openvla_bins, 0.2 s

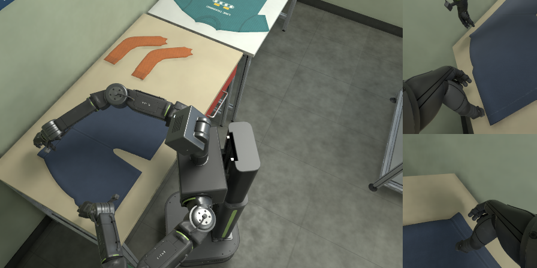R -706 62 1405, -4 51 86, -97 -22 9, 60, tips 13 3 105, 18 76 106, 3 76 105, -10 76 102, -24 78 91. L -441 322 1263, -5 52 85, 91 38 -18, 60, tips 13 -3 105, 18 -76 106, 3 -76 105, -10 -76 102, -24 -78 91. Base. Camera 2158, 5 -52 -86

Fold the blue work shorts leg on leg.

121 133 129 126 130 129 192 128 128 128 128 128 128 128 128 128 128 128 128 128 128 128 130 129 133 127 130 132 192 128 128 128 128 128 128 128 128 128 128 128 128 128 128 128 128 128 128
